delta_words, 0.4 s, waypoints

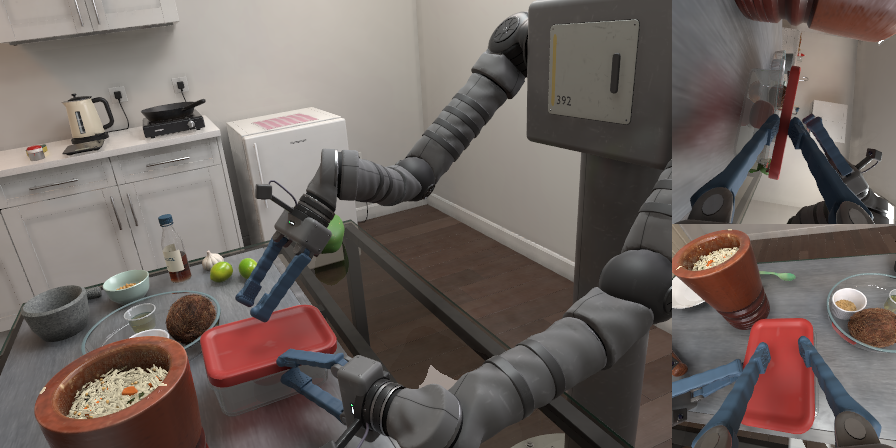R -181 396 698, -63 67 -40, -54 0 84, 45. L -126 463 611, -76 6 65, -3 -100 6, 15. Camera 546, -5 37 93, 99 13 0

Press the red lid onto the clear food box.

R right 0 L left 13 down 15 away 9 tipaway 3 tipright 1 close 7
